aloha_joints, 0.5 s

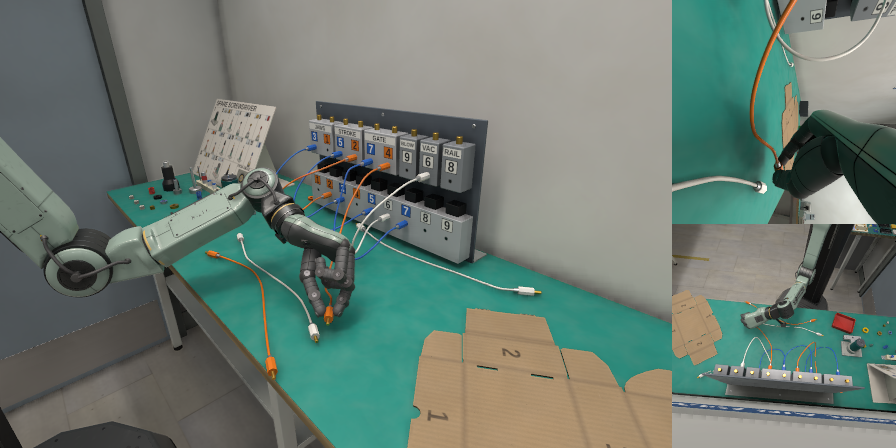R joints -7 17 93 -57 -81 3, 643 -142 793, -19 -74 -64, 94 -32 9, 0, tips 19 42 148, 22 70 150, 8 53 83, -14 49 74. Torso joints 528. Base. Camera 547 -690 1194, 19 89 -41, 97 -23 -5
[-0.116, 0.296, 1.621, -0.991, -1.422, 0.057, 0.00, 0.019, 0.042, 0.148, 0.022, 0.070, 0.150, 0.008, 0.053, 0.083, -0.014, 0.049, 0.074, 0.528, 0.000, 0.000, 0.000]

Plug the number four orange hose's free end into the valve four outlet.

[-0.186, 0.156, 1.932, -0.815, -1.331, -0.262, 0.00, 0.021, 0.053, 0.145, 0.023, 0.060, 0.147, 0.008, 0.053, 0.077, -0.014, 0.051, 0.068, 0.528, 0.000, 0.000, 0.000]
